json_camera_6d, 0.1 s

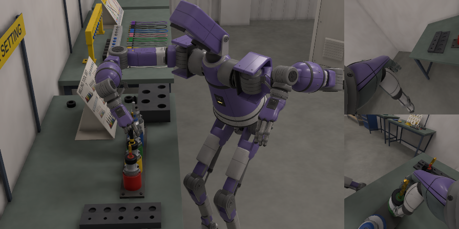R -172 70 1991, 24 65 72, 45 59 -67, 54, tips 15 12 124, 24 81 126, 7 81 125, -10 40 62. L 334 70 1650, 1 87 50, 55 -42 72, 96, tips 15 12 123, 21 -106 124, 4 -106 125, -13 -107 122. Base. Camera 1217, -1 -86 -50
{"right": {"position": [-0.172, 0.070, 1.991], "rotation": [0.862, -0.485, 0.146, 0.446, 0.589, -0.674], "gripper": 0.054, "thumb": [0.015, 0.012, 0.124], "index": [0.024, 0.081, 0.126], "middle": [0.007, 0.081, 0.125], "ring": [-0.010, 0.040, 0.062]}, "left": {"position": [0.334, 0.070, 1.650], "rotation": [-0.834, -0.268, 0.483, 0.552, -0.423, 0.719], "gripper": 0.096, "thumb": [0.015, 0.012, 0.123], "index": [0.021, -0.106, 0.124], "middle": [0.004, -0.106, 0.125], "ring": [-0.013, -0.107, 0.122]}, "base": [0.000, 0.000, 0.000]}

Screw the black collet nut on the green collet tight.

{"right": {"position": [-0.172, 0.070, 1.991], "rotation": [0.631, -0.647, 0.429, 0.770, 0.453, -0.449], "gripper": 0.054, "thumb": [0.015, 0.013, 0.124], "index": [0.024, 0.081, 0.126], "middle": [0.007, 0.082, 0.125], "ring": [-0.010, 0.041, 0.065]}, "left": {"position": [0.334, 0.070, 1.650], "rotation": [-0.834, -0.269, 0.482, 0.552, -0.423, 0.719], "gripper": 0.096, "thumb": [0.015, 0.012, 0.123], "index": [0.021, -0.106, 0.124], "middle": [0.004, -0.106, 0.125], "ring": [-0.013, -0.107, 0.122]}, "base": [0.000, 0.000, 0.000]}
